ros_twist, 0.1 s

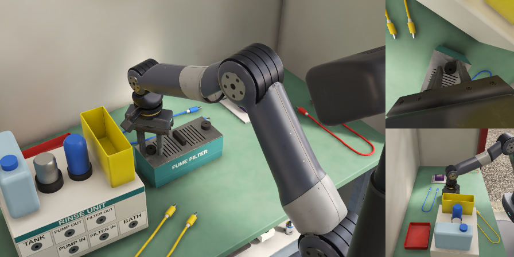R 597 34 100, 0 1 -100, 83 56 0, 36. Base. Camera -229 624 1037, 57 -50 -65, -67 -75 0

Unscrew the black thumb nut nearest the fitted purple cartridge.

twist: {linear: {x: 0.000, y: 0.000, z: 0.000}, angular: {x: -0.03, y: 0.04, z: -2.01}}
gripper: {position: 0.036}
cmd_vel: {linear: {x: 0.000, y: 0.000}, angular: {z: 0.00}}
